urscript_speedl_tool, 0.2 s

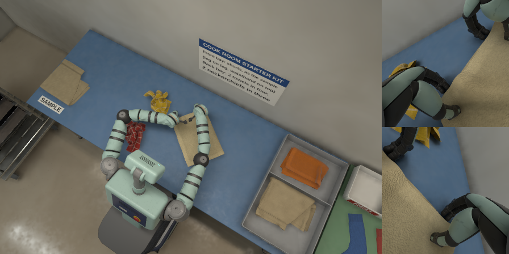R 14 1692 720, 16 98 -7, -28 11 95, 37, tips 12 14 105, 18 65 105, 3 62 105. L -129 1693 669, 10 99 -11, 12 -13 -99, 36, tips 13 -15 104, 17 -63 105, 3 -63 104. Base. Camera 1707, -2 94 34, 100 2 0

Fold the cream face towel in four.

speedl(in_tool([0.000, -0.007, 0.002, 0.00, 0.00, 0.00]), a=5) # right
rq_move(167) # right
set_thumb([0.004, 0.007, 0.000]) # right
set_index([-0.003, -0.010, 0.000]) # right
set_middle([-0.001, -0.015, 0.000]) # right
speedl(in_tool([0.001, 0.006, 0.000, 0.00, 0.00, 0.00]), a=5) # left
rq_move(164) # left
set_thumb([0.000, -0.005, 0.000]) # left
set_index([0.000, 0.008, 0.000]) # left
set_middle([0.000, 0.008, 0.005]) # left
set_base([0.000, 0.000, 0.00])
